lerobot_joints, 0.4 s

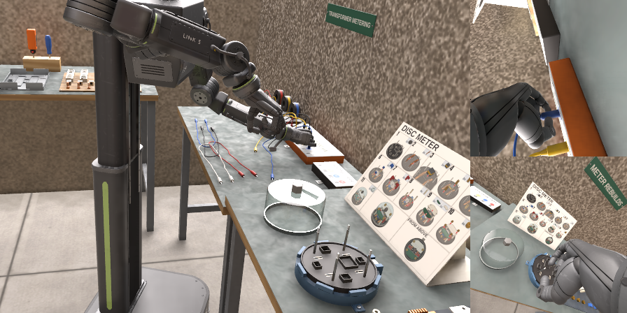R joints 22 111 -32 135 74 -38 39, 396 -342 352, 0 0 -100, 98 17 0, 12, tips 14 22 91, 14 57 92, 5 37 62, -8 34 55, -18 33 50. L joints 1 25 -10 73 -72 -17 40, 546 412 51, 53 71 -48, -84 50 -19, 0, tips 11 -29 90, 16 -46 92, 5 -38 52, -8 -36 47, -19 -35 43. Torso joints 865. Base. Camera 454 -1341 731, -11 91 -40, 98 16 8
{"right_j1.pos": 22.1, "right_j2.pos": 111.4, "right_j3.pos": -32.5, "right_j4.pos": 135.4, "right_j5.pos": 74.1, "right_j6.pos": -37.5, "right_j7.pos": 39.0, "right_grip.pos": 15, "right_thumb_x.pos": 14.3, "right_thumb_y.pos": 22.1, "right_thumb_z.pos": 90.7, "right_index_x.pos": 14.3, "right_index_y.pos": 56.7, "right_index_z.pos": 91.8, "right_middle_x.pos": 5.4, "right_middle_y.pos": 36.7, "right_middle_z.pos": 62.2, "right_ring_x.pos": -8.0, "right_ring_y.pos": 33.6, "right_ring_z.pos": 55.4, "right_little_x.pos": -17.9, "right_little_y.pos": 32.6, "right_little_z.pos": 50.0, "left_j1.pos": 1.1, "left_j2.pos": 25.0, "left_j3.pos": -9.7, "left_j4.pos": 72.9, "left_j5.pos": -71.8, "left_j6.pos": -16.6, "left_j7.pos": 40.1, "left_grip.pos": 0, "left_thumb_x.pos": 10.6, "left_thumb_y.pos": -29.4, "left_thumb_z.pos": 89.9, "left_index_x.pos": 15.8, "left_index_y.pos": -46.0, "left_index_z.pos": 91.7, "left_middle_x.pos": 5.4, "left_middle_y.pos": -38.2, "left_middle_z.pos": 52.2, "left_ring_x.pos": -8.4, "left_ring_y.pos": -36.0, "left_ring_z.pos": 46.6, "left_little_x.pos": -18.5, "left_little_y.pos": -35.0, "left_little_z.pos": 42.6, "t1.pos": 865.3, "forward.pos": 0.0, "left.pos": 0.0, "turn_left.pos": 0.0}

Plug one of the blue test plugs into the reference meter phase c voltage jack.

{"right_j1.pos": 22.1, "right_j2.pos": 111.5, "right_j3.pos": -32.7, "right_j4.pos": 135.5, "right_j5.pos": 74.1, "right_j6.pos": -37.4, "right_j7.pos": 39.0, "right_grip.pos": 15, "right_thumb_x.pos": 14.3, "right_thumb_y.pos": 21.4, "right_thumb_z.pos": 90.6, "right_index_x.pos": 14.9, "right_index_y.pos": 56.7, "right_index_z.pos": 91.7, "right_middle_x.pos": 5.4, "right_middle_y.pos": 36.8, "right_middle_z.pos": 62.3, "right_ring_x.pos": -8.0, "right_ring_y.pos": 33.5, "right_ring_z.pos": 55.4, "right_little_x.pos": -17.8, "right_little_y.pos": 32.6, "right_little_z.pos": 50.1, "left_j1.pos": 1.0, "left_j2.pos": 25.8, "left_j3.pos": -10.2, "left_j4.pos": 73.9, "left_j5.pos": -68.6, "left_j6.pos": -17.2, "left_j7.pos": 37.6, "left_grip.pos": 0, "left_thumb_x.pos": 15.6, "left_thumb_y.pos": -41.8, "left_thumb_z.pos": 83.8, "left_index_x.pos": 18.4, "left_index_y.pos": -31.1, "left_index_z.pos": 83.4, "left_middle_x.pos": 5.4, "left_middle_y.pos": -38.2, "left_middle_z.pos": 51.2, "left_ring_x.pos": -8.5, "left_ring_y.pos": -36.1, "left_ring_z.pos": 46.3, "left_little_x.pos": -18.4, "left_little_y.pos": -35.5, "left_little_z.pos": 42.1, "t1.pos": 865.5, "forward.pos": 0.0, "left.pos": 0.1, "turn_left.pos": 0.0}
